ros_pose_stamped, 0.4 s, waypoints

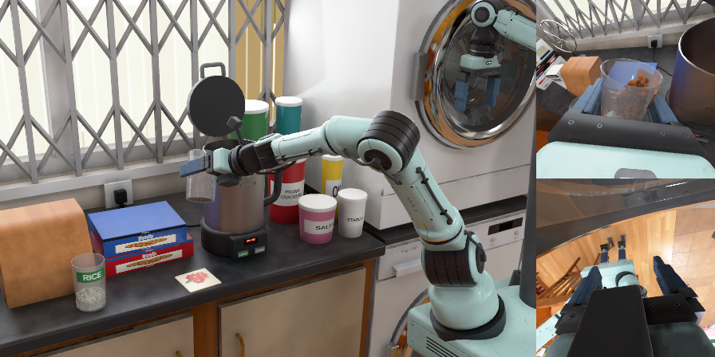R 286 -174 385, 0 0 -100, 0 -100 0, 94. L 434 529 261, 80 43 -42, 23 -86 -45, 73. Camera -896 1090 813, 81 -46 -36, -48 -88 2
right_pose: {position: {x: 0.2860, y: -0.1736, z: 0.3851}, orientation: {x: -1.000, y: 0.000, z: 0.000, w: 0.000}}
right_gripper: {position: 0.0940}
left_pose: {position: {x: 0.4342, y: 0.5289, z: 0.2607}, orientation: {x: -0.844, y: 0.009, z: -0.469, w: 0.260}}
left_gripper: {position: 0.0730}

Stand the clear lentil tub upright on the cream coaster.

right_pose: {position: {x: 0.2859, y: -0.1731, z: 0.3850}, orientation: {x: -1.000, y: 0.000, z: 0.000, w: 0.000}}
left_pose: {position: {x: 0.4180, y: 0.5525, z: 0.1672}, orientation: {x: -0.742, y: -0.184, z: -0.602, w: 0.230}}
left_gripper: {position: 0.0600}
